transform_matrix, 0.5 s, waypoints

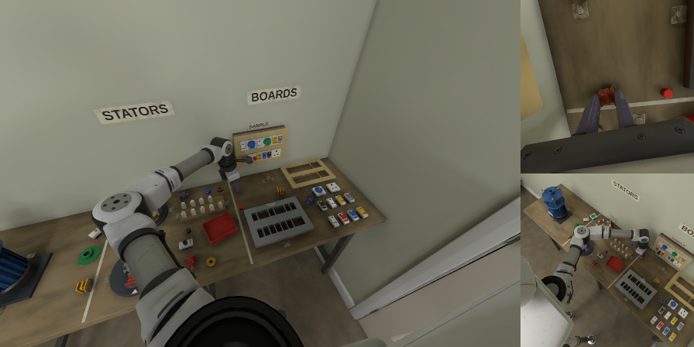R 821 -103 39, 2 -17 -99, -99 -10 0, 24. Base. Camera 249 -26 641, 69 -23 -68, -32 -95 0
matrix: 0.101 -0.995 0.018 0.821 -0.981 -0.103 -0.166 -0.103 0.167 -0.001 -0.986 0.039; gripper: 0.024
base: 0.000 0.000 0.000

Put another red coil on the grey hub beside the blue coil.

matrix: 0.135 -0.991 0.025 0.817 -0.977 -0.137 -0.164 -0.090 0.166 -0.002 -0.986 0.087; gripper: 0.000
